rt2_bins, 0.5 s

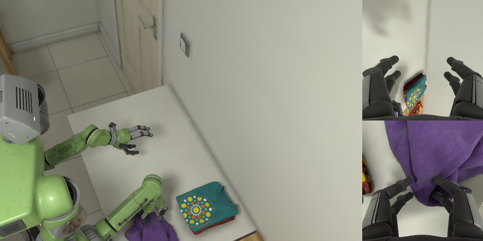R 406 -99 40, 0 0 -100, -100 0 0, 41, tips 18 -28 146, 18 29 146, -18 29 146, -18 -29 146. L 467 169 209, 81 0 -59, 59 0 81, 100, tips 18 58 147, 18 -58 147, -18 -58 147, -18 58 147. Base. Camera 142 -772 1658, 29 53 -79, 90 -43 5

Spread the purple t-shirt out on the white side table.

0 128 128 126 128 128 128 181 128 130 128 128 126 128 128 125 128 128 131 128 128 128 129 128 126 128 52 128 128 128 128 128 128 128 128 128 128 128 128 128 128 128
